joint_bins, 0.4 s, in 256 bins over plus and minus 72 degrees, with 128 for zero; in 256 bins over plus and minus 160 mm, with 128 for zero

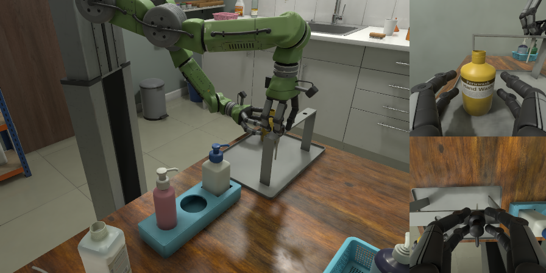R joints -5 -1 60 36 141 116 -96, 545 -155 178, 0 0 -100, -46 -89 0, 24, tips 19 -19 147, 18 21 147, -18 22 146, -18 -19 147. L joints 0 -10 18 30 -52 62 95, 499 85 64, 89 -46 -6, -46 -89 0, 80, tips 18 49 147, 18 -46 146, -18 -44 146, -18 46 146. Torso joints 833. Base. Camera 555 -919 558, -25 84 -48, 96 27 -2

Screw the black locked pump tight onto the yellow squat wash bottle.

128 128 128 128 128 128 128 19 128 133 128 128 123 128 128 125 128 128 134 128 127 131 126 126 130 128 127 135 128 124 128 128 133 128 128 133 128 128 123 128 128 128 128 128
